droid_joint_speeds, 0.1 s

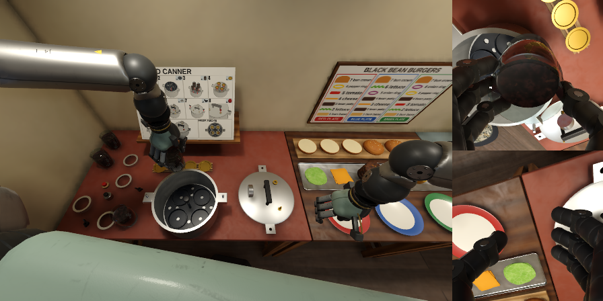R joints 108 65 -126 136 -70 -10 70, 352 -295 1010, 1 0 -100, 6 100 0, 45, tips 0 -30 145, 23 32 147, 0 32 147, -23 33 147. L joints 114 50 -119 122 -73 7 -51, 451 254 1081, 0 0 -100, 87 -49 0, 60, tips 0 38 145, 23 -38 147, 0 -39 147, -23 -24 145. Torso joints 868. Base. Camera 130 14 1587, 59 10 -80, 16 -99 0

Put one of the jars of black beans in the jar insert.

[-0.02, -0.06, 0.01, -0.10, 0.02, 0.04, -0.03, 0.64, 0.000, 0.000, 0.000, 0.000, 0.000, 0.000, 0.000, 0.000, 0.000, 0.000, 0.000, 0.000, -0.03, -0.05, -0.01, -0.12, 0.02, 0.02, -0.07, 0.64, 0.000, 0.000, 0.000, 0.000, 0.000, 0.000, 0.000, 0.000, 0.000, 0.000, 0.000, 0.000, 0.000, -0.211, -0.106, 0.36]
